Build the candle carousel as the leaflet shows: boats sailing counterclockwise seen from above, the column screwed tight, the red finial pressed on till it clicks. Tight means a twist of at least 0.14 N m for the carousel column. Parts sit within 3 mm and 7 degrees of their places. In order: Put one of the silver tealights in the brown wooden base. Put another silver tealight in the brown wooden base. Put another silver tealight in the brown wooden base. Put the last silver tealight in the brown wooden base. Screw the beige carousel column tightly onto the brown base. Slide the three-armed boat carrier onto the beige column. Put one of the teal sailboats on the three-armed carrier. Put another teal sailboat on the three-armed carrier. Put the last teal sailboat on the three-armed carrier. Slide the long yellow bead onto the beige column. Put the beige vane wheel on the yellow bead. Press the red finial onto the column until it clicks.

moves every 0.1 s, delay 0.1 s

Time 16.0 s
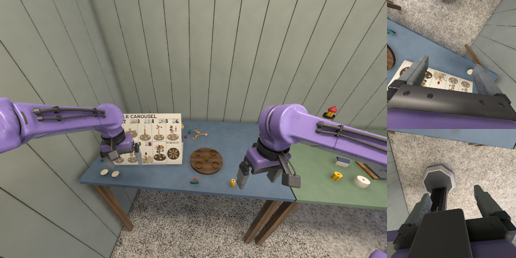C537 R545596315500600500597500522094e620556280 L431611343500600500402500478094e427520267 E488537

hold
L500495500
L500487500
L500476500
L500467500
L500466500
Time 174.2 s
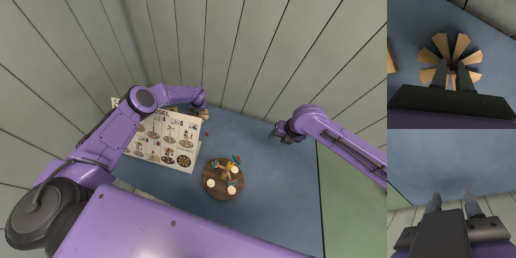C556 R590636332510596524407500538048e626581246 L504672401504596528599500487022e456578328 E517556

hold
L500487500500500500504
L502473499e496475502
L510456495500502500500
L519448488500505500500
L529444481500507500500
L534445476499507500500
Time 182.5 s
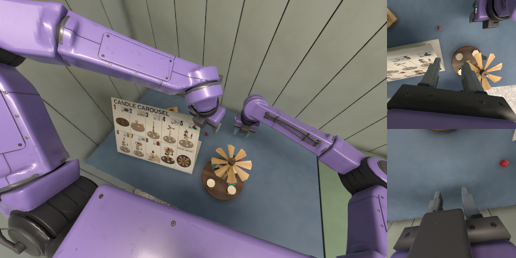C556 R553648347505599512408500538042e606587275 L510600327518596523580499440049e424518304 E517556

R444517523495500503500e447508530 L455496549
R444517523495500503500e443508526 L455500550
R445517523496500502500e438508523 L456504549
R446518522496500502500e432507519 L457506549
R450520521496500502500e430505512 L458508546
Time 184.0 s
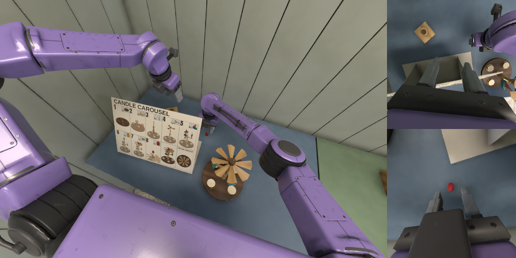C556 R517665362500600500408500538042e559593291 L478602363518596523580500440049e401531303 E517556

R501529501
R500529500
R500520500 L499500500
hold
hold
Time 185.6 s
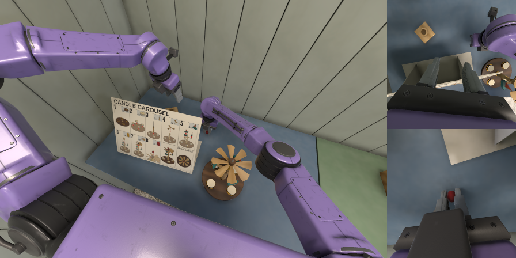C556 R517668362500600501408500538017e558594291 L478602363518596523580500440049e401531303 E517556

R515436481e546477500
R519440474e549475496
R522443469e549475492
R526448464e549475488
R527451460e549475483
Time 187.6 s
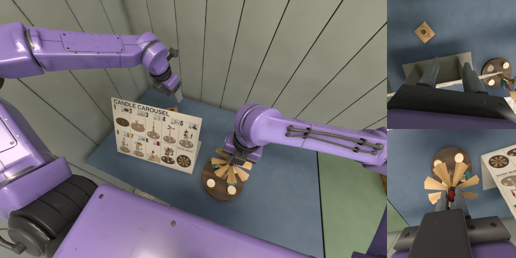C556 R531615297500600500408500538017e611565272 L478602363518596523580500440049e401531303 E517556

hold
R500500502
R501501504
R502502506
R503502506
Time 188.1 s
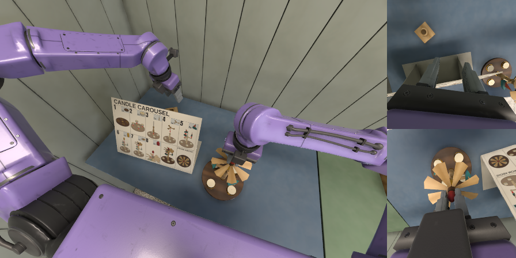C556 R531615298500600500408500538017e611565272 L478602363518596523580500440049e401531303 E517556

R503503505
R502503505
R501505503
R500506502
R500507501e501507500
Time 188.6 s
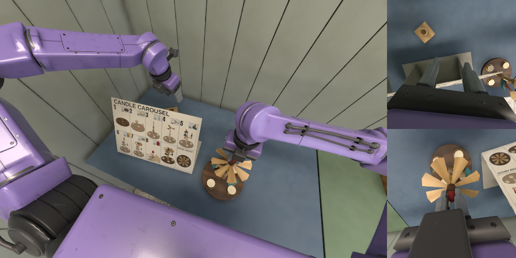C556 R532616300500600500408500538017e611566272 L478602363518596523580500440049e401531303 E517556

R500507500e501508500
R500500500
hold
hold
hold
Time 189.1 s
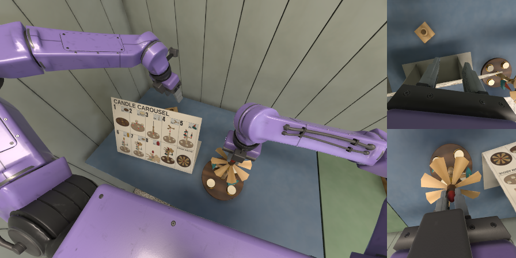C556 R532617300500600500408500538017e611567272 L478602363518596523580500440049e401531303 E517556

hold
hold
hold
R500502500
R500504500
R500506500
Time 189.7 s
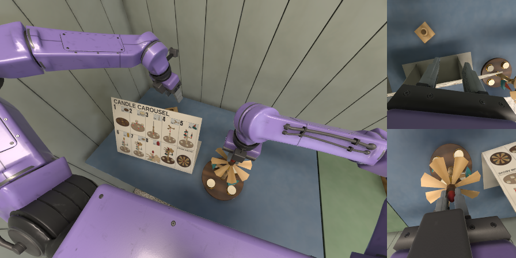C556 R532617300500600500408500538017e611567272 L478602363518596523580500440049e401531303 E517556

R500500500
hold
hold
hold
hold
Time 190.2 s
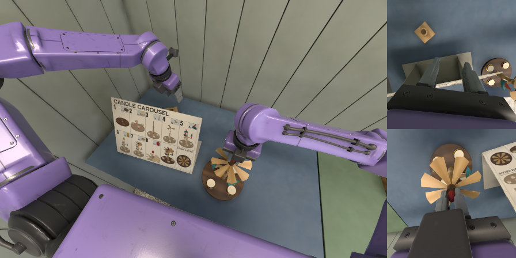C556 R533617300500600500408500538017e611567272 L478602363518596523580500440049e401531303 E517556

hold
hold
R499501500
R499503500
R499505500
R500507500
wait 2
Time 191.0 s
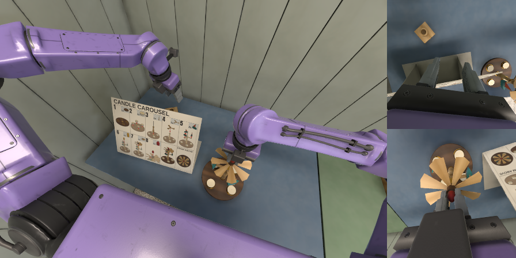C556 R532619300500600500408500538017e611568272 L478602363518596523580500440049e401531303 E517556

R500500500
hold
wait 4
R499502501
R499503501
R499505500
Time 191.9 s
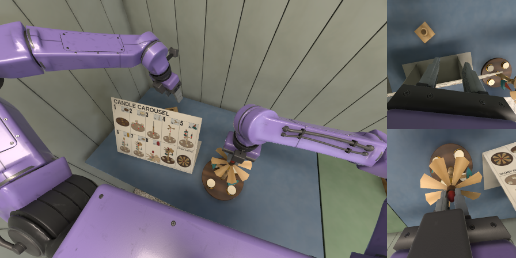C556 R533619300500600500408500538017e611568272 L478602363518596523580500440049e401531303 E517556

R499506500
hold
hold
R499502501
R499499501
hold
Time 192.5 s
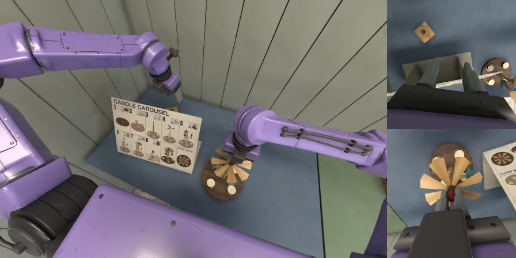C556 R533619301500600500408500538017e611568272 L478602363518596523580500440049e401531304 E517556

hold
hold
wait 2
R500499500500500500515
hold
hold
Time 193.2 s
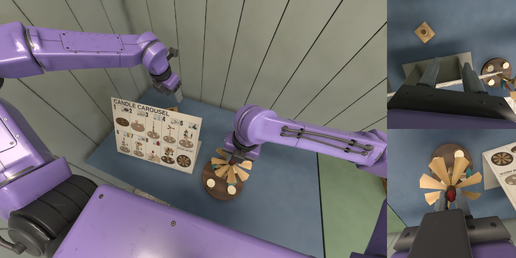C556 R532619300500600500408500538032e611567272 L478602363518596523580500440049e401531303 E517556

hold
R500493500
R500481500
R506470507500500500506
R516464518e506484492
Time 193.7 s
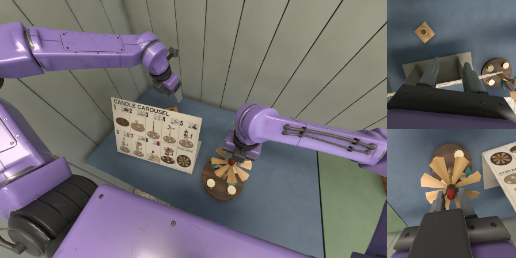C556 R532616300500600500408500538032e611566272 L478602363518596523580500440049e401531303 E517556

R528470531500500500507e508492490
R537485542e510503490
R543500548500500500504e508512493
R545508550
R546511550
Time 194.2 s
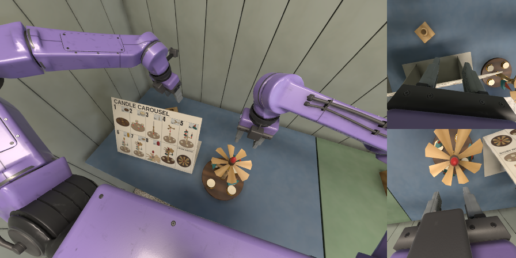C556 R544606314500600500408500538049e614563269 L478602363518596523580500440049e401531304 E517556

R545511549
R540510544e497515505
R533508536e497512504
R522506525e496509505
R512504513
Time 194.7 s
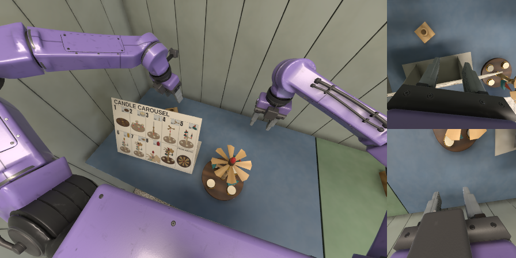C556 R562611334500600499408500538049e614569269 L478603363518596523580500440049e401531303 E517556

hold
hold
hold
hold
hold
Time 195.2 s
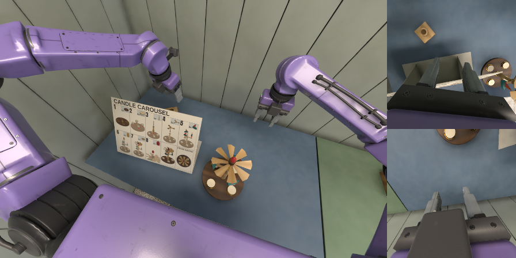C556 R565611337500600500408500538049e613570270 L478602363518596523580500440049e401531303 E517556

hold
hold
hold
hold
hold
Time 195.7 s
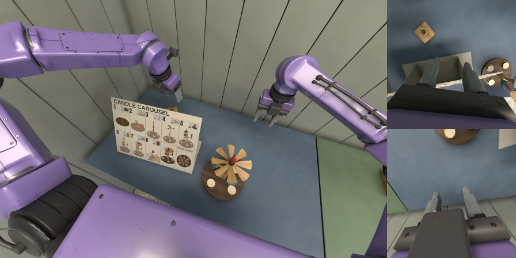C556 R565611337500600500408500538049e613570270 L478602363518596523580500440049e401531303 E517556

hold
hold
hold
hold
hold
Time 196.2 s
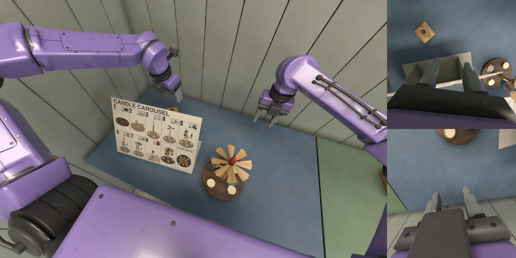C556 R565611337500600500408500538049e613570270 L478602363518596523580500440049e401531303 E517556

done
